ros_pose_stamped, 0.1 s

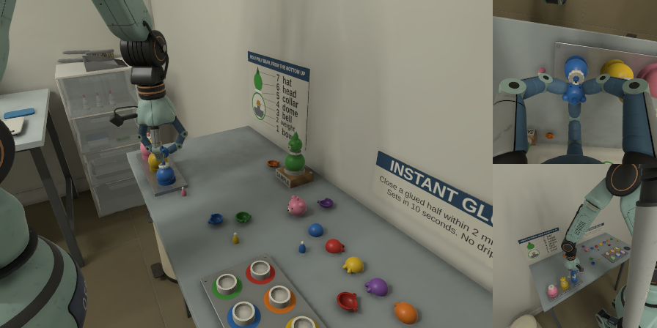R 277 238 884, 0 -1 -100, 38 92 -1, 22, tips 0 -20 131, 16 9 131, -17 9 131. Base. Camera 145 -501 1239, 38 79 -47, 89 -45 -4
pose: {position: {x: 0.2767, y: 0.2382, z: 0.8836}, orientation: {x: 0.195, y: 0.981, z: -0.003, w: 0.001}}
gripper: {position: 0.0222}
thumb: {thumb_x: 0.0000, thumb_y: -0.0197, thumb_z: 0.1311}
index: {index_x: 0.0161, index_y: 0.0093, index_z: 0.1313}
middle: {middle_x: -0.0166, middle_y: 0.0093, middle_z: 0.1311}
base: {forward: 0.0000, left: 0.0000, turn_left: 0.000}

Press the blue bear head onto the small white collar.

pose: {position: {x: 0.2733, y: 0.2407, z: 0.8837}, orientation: {x: 0.198, y: 0.980, z: -0.002, w: -0.001}}
gripper: {position: 0.0074}
thumb: {thumb_x: 0.0000, thumb_y: -0.0108, thumb_z: 0.1260}
index: {index_x: 0.0037, index_y: 0.0020, index_z: 0.1230}
middle: {middle_x: -0.0028, middle_y: 0.0022, middle_z: 0.1222}
